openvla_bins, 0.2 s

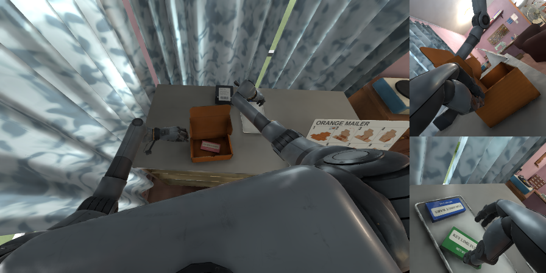R 296 -208 865, 3 41 91, 90 -40 15, 68, tips 17 4 124, 27 88 125, 6 89 125, -16 89 121. L -105 18 738, 61 26 75, -78 34 52, 0, tips 16 -41 123, 24 -52 125, 6 -51 125, -13 -51 121. Base. Head -14 62. Camera 1528, 0 -47 -88

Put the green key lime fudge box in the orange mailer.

129 138 145 141 122 130 180 128 128 128 128 128 128 128 128 128 128 128 128 128 128 128 128 128 128 0 128 128 128 128 128 128 128 128 128 128 128 128 128 128 128 128 128
